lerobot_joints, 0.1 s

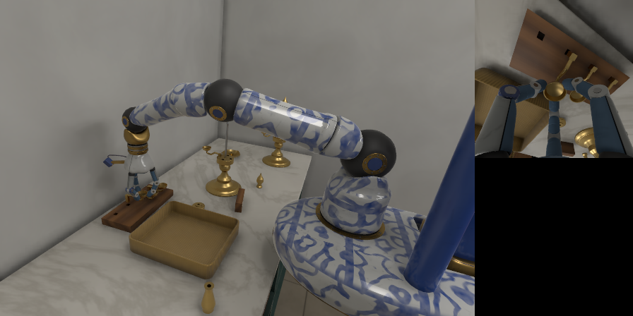R joints -13 70 -32 51 33 66 74, 687 3 85, 0 0 -100, 4 -100 0, 29, tips 0 -21 146, 21 12 146, -19 12 146. Torso joints 576. Base. Camera 150 614 555, 30 -87 -39, -93 -36 7
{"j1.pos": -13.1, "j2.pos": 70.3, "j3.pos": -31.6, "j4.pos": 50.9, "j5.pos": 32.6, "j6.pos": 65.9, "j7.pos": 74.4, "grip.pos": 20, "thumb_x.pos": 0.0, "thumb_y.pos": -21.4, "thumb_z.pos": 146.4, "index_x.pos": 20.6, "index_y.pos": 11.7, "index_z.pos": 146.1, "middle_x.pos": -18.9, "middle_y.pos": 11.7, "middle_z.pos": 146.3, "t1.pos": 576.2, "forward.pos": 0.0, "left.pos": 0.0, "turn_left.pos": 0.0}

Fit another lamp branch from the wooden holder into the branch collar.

{"j1.pos": -13.0, "j2.pos": 70.2, "j3.pos": -31.6, "j4.pos": 50.9, "j5.pos": 32.6, "j6.pos": 66.0, "j7.pos": 74.4, "grip.pos": 10, "thumb_x.pos": 0.0, "thumb_y.pos": -9.5, "thumb_z.pos": 140.5, "index_x.pos": 3.8, "index_y.pos": 3.8, "index_z.pos": 138.2, "middle_x.pos": -1.9, "middle_y.pos": 1.7, "middle_z.pos": 138.3, "t1.pos": 576.2, "forward.pos": -0.2, "left.pos": -0.1, "turn_left.pos": 0.0}
